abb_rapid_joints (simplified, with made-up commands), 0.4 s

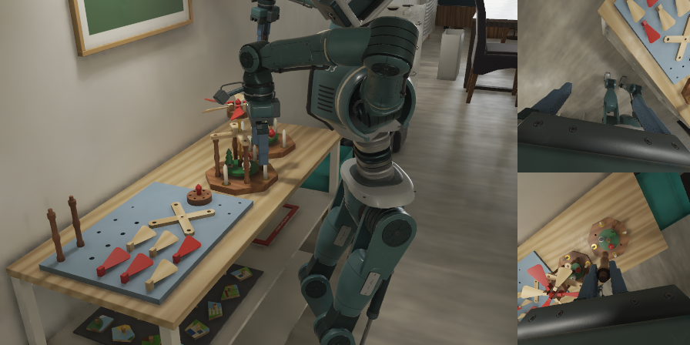R joints 55 123 -44 85 -76 97 23, 196 -673 1223, 10 -13 -99, -79 -62 0, 20. L joints -17 127 33 127 -55 77 -131, 328 256 1158, 0 0 -100, 0 -100 0, 110. Torso joints 463. Base. Camera 457 1344 1613, -10 -90 -42, -99 13 -3
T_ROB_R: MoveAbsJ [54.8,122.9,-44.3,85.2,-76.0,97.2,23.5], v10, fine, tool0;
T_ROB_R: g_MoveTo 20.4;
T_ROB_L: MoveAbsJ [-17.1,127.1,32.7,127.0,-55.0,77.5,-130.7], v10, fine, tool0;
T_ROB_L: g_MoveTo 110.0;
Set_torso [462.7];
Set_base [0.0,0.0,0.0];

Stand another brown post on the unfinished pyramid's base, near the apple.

T_ROB_R: MoveAbsJ [65.3,130.2,-67.6,89.4,-77.7,84.8,20.3], v300, fine, tool0;
T_ROB_R: g_MoveTo 0.0;
T_ROB_L: MoveAbsJ [-17.2,127.2,32.7,127.0,-55.0,77.4,-130.6], v10, fine, tool0;
